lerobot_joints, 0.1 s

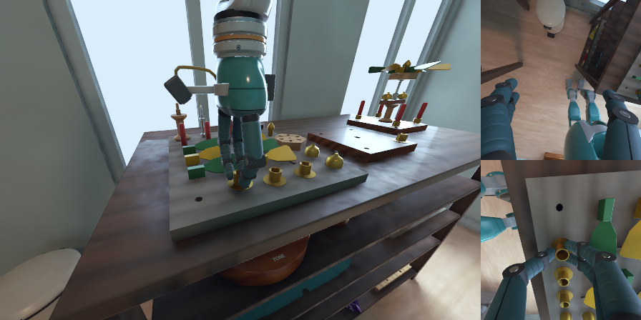R joints 111 74 -91 138 89 -73 100, 349 -175 50, -1 0 -100, 97 -23 -1, 12, tips 0 -15 146, 12 14 147, -12 14 147. L joints 114 74 -53 98 -72 115 -33, 473 243 299, 0 0 -100, 0 -100 0, 126, tips 0 75 145, 12 -74 147, -12 -74 147. Torso joints 409. Base. Head -35 25. Camera 175 -53 170, 74 -52 -42, -57 -82 0
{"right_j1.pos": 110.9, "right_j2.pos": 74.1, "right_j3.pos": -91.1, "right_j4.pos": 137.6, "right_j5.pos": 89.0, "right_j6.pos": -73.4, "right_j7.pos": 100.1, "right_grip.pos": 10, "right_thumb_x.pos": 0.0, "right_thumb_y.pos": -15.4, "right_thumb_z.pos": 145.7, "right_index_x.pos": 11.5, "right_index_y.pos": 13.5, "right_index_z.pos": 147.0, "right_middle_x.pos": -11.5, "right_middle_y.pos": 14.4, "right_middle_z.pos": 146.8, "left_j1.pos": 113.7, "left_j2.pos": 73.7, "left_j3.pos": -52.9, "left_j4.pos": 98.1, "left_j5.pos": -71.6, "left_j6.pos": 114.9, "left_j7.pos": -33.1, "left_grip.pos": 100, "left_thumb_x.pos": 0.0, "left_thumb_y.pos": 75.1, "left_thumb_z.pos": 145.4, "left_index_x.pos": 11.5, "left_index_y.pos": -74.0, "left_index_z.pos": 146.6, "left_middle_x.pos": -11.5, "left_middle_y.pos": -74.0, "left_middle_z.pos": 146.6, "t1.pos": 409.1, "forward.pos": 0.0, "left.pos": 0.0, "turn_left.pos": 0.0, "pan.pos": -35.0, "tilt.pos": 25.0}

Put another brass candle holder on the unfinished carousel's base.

{"right_j1.pos": 112.3, "right_j2.pos": 80.9, "right_j3.pos": -89.4, "right_j4.pos": 138.3, "right_j5.pos": 93.3, "right_j6.pos": -75.0, "right_j7.pos": 94.0, "right_grip.pos": 0, "right_thumb_x.pos": 0.0, "right_thumb_y.pos": -4.6, "right_thumb_z.pos": 141.5, "right_index_x.pos": 11.5, "right_index_y.pos": 3.5, "right_index_z.pos": 143.5, "right_middle_x.pos": -11.5, "right_middle_y.pos": 6.4, "right_middle_z.pos": 143.7, "left_j1.pos": 113.8, "left_j2.pos": 73.7, "left_j3.pos": -52.9, "left_j4.pos": 98.2, "left_j5.pos": -71.5, "left_j6.pos": 114.9, "left_j7.pos": -32.9, "left_grip.pos": 100, "left_thumb_x.pos": 0.0, "left_thumb_y.pos": 75.1, "left_thumb_z.pos": 145.4, "left_index_x.pos": 11.5, "left_index_y.pos": -74.0, "left_index_z.pos": 146.6, "left_middle_x.pos": -11.5, "left_middle_y.pos": -74.0, "left_middle_z.pos": 146.6, "t1.pos": 409.1, "forward.pos": -0.1, "left.pos": -0.1, "turn_left.pos": 0.0, "pan.pos": -34.9, "tilt.pos": 25.0}
